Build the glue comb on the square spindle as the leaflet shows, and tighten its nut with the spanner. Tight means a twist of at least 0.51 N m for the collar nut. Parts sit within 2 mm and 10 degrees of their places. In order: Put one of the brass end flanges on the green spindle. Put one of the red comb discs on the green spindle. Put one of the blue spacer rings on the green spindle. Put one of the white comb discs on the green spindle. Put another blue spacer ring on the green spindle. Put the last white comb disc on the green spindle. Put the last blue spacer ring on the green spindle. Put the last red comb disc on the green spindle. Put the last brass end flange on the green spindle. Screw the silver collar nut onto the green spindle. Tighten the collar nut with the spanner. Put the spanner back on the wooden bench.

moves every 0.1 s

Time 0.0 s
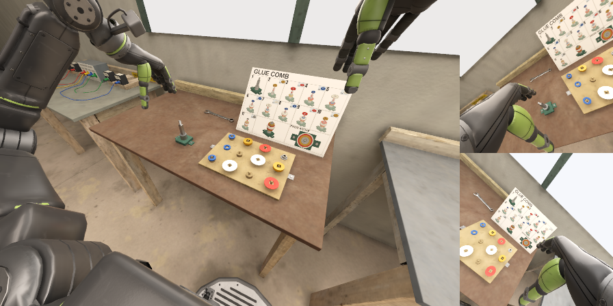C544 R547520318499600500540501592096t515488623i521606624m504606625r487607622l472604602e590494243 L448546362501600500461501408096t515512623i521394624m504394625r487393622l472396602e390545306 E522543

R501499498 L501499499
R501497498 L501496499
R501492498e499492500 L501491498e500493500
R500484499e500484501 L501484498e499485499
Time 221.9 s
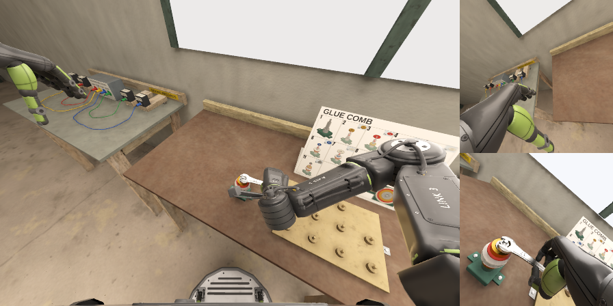C547 R532621323509595529530470590003t518535606i518562610m507544566r490542558l478541553e593563300 L402545333500600500498500400096t515512623i521394624m504394625r487393622l472396602e368545259 E500546

Rt500502499
Rr499501498
Rm500500499
Rt500501500i503487492
hold
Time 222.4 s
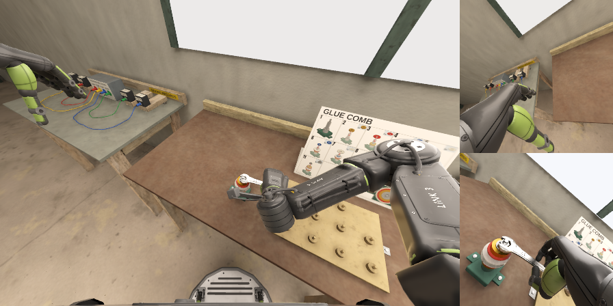C547 R532621323510595530530468590003t518535606i518562610m507545563r489543556l478542551e592564300 L402545333500600500498500400096t515512623i521394624m504394625r487393622l472396602e368545259 E500546

R500500496496499501500
R500500498492499502500
R501500499490499503500
R501499500490499503500
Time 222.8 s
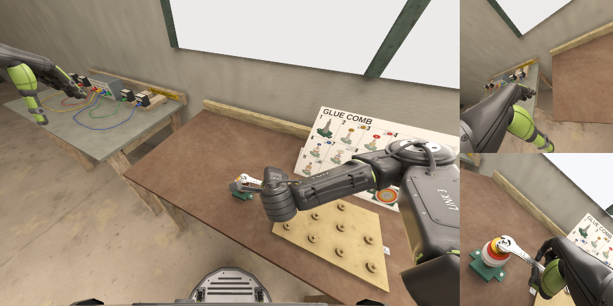C547 R533621323506598520531480593004t518534607i519561609m507545563r489543556l478542551e595563299 L402545333500600500498501400096t515512623i521394624m504394625r487393622l472396602e368545259 E500546

R501499501490500503500
R501499501490500503500t500503499e508491496
R501499502490499503500
R501499502490499503500t500505498
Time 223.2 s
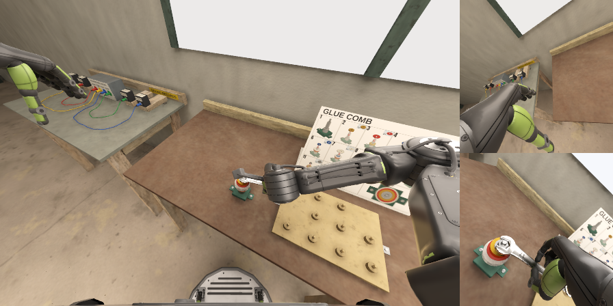C547 R533621324502600505531495595006t518532608i519559608m507545563r489543556l478542551e599559297 L402545334501600500498500400096t515512623i521394624m504394625r487393622l472396602e368545260 E500546

R501498502490500504500
R501498503491500504500
hold
hold
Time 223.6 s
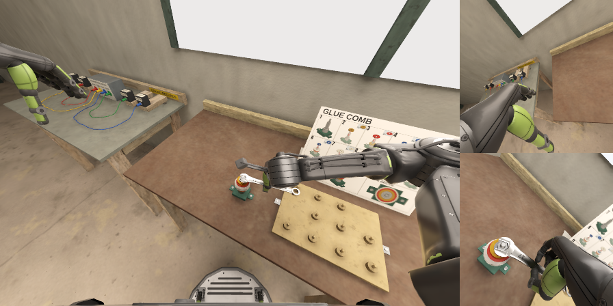C547 R533621325497600495531506595006t518531608i519558607m507545563r489543556l478542551e602558295 L402545334500600500498500400096t515512623i521394624m504394625r487393622l472396602e368545260 E500546

Rt501507496i501492495
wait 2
R502499498i501493496
R502499497t501506497i501494497
R503499497
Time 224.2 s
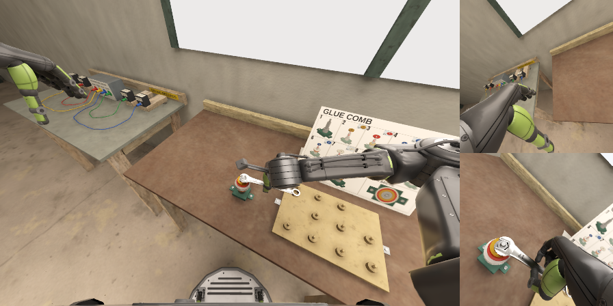C547 R533621324497600495531506595006t518531608i519558607m507545563r489543556l478542551e602558295 L402545334501600500498500400096t515512623i521394624m504394625r487393622l472396602e369545260 E500546

R503499497t500505497i500495497
R504499497
Ri500495498
Ri501496498
R503499498
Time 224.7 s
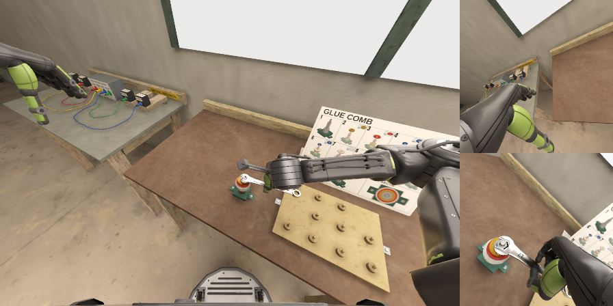C547 R534621324497600495531506595006t519531608i518558607m507545563r489543556l478542551e603558294 L402545334501600500498500400096t515512623i521394624m504394625r487393622l472396602e369545260 E500546

R504499498m500500501
hold
Rr500500501
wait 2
R503499498
hold
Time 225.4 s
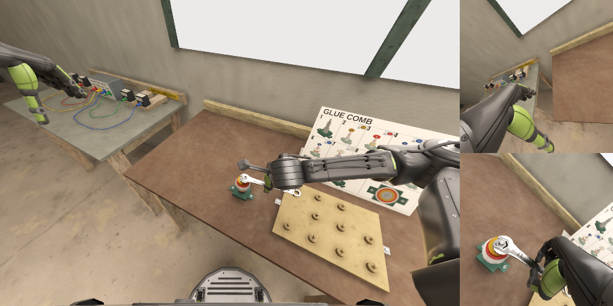C547 R534621324497600495531506595006t520531608i519559607m507545564r490543557l478542551e603558294 L402545334501600500498500400096t515512623i521394624m504394625r487393622l472396602e369545260 E500546

hold
R503499499
Ri500496499
hold
R502499498t498505496
R503499497
hold
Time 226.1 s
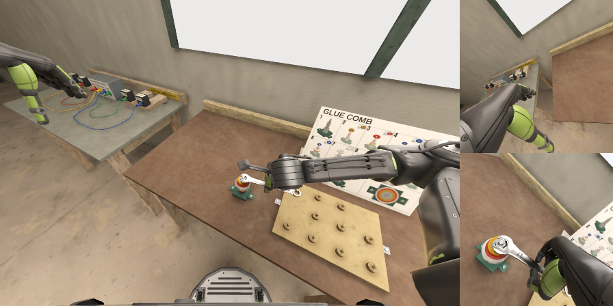C547 R534621324497600495531505595006t520531608i518559608m507545564r490543557l478542551e604558294 L402545334501600500498500400096t515512623i521394624m504394625r487393622l472396602e369545260 E500546

R503500497499500500500
hold
hold
R504499497
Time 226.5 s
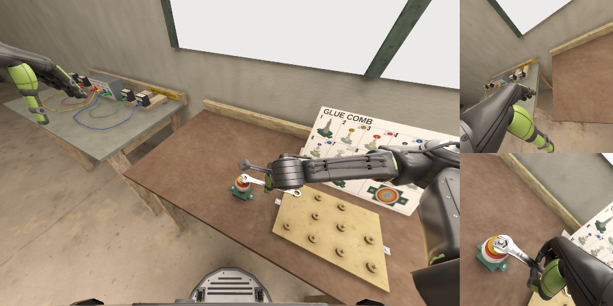C547 R534621323497600494531506595006t520531608i518559608m507545564r490543557l478542551e604558294 L402545334501600500498500400096t515512623i521394624m504394625r487393622l472396602e369545260 E500546

hold
R503499498
hold
R503499498
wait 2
R504499498
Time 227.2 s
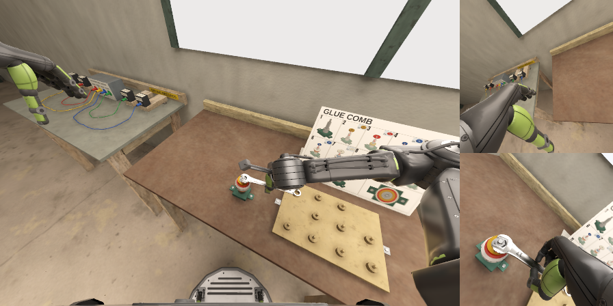C547 R535621323497600494531506595006t520531608i518559608m507545564r490543557l478542551e604558293 L402545334501600500498500400096t515512623i521394624m504394625r487393622l472396602e369545260 E500546

hold
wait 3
R502500498
R502500497
hold
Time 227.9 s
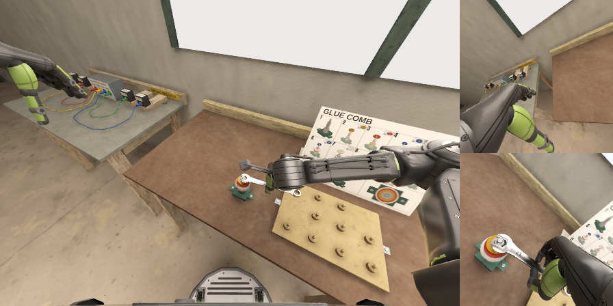C547 R535621323497600494531506595006t520531608i518559608m507545564r490543557l478542551e604558293 L402545334501600500498500400096t515512623i521394624m504394625r487393622l472396602e369545260 E500546

R503499496
hold
hold
hold
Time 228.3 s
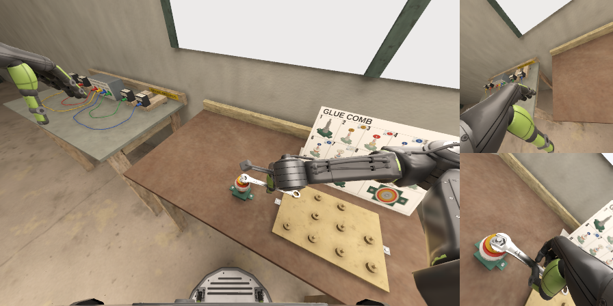C547 R535621323498600494531506595001t518535605i519557607m507545564r490543557l478542551e604558293 L402545334500600500498500400096t515512623i521394624m504394625r487393622l472396602e369545260 E500546

R502500497t500503499i501495497l501500501
R503500498i500498499
R500499500i500498500
Rt500501500
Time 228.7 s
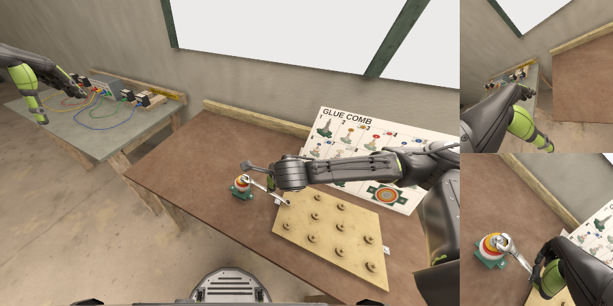C547 R535621323497600494531506595000t518537604i519554606m507545564r490543557l478542552e605558293 L402545334501600500498501400096t515512623i521394624m504394625r487393622l472396602e368545260 E500546

Rt500501500i500498500
Rt500502500
Ri500498500
Rt500492502i499511502m500499506r500498505l500498504
R501497498501500500500t499486502i498517501
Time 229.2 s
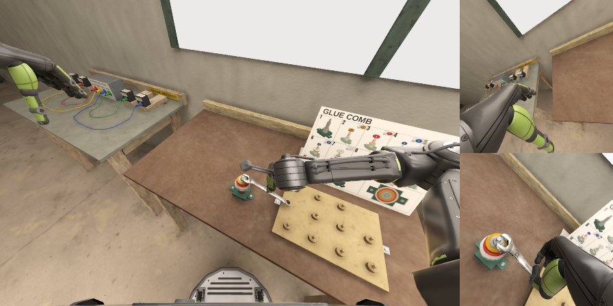C547 R535621323497600494531506595002t518534606i518558608m507544567r490541560l478540555e604558293 L402545334501600500498500400096t515512623i521394624m504394625r487393622l472396602e369545260 E500546

R501495498502500499500t499487501i498516500
R501494499503500499500t499492501i499508500m499500506r500500502l500500502
R500494499503500499500t500497500r500500502
R501495498503500499500t500499500m500500503r500500502l501500502
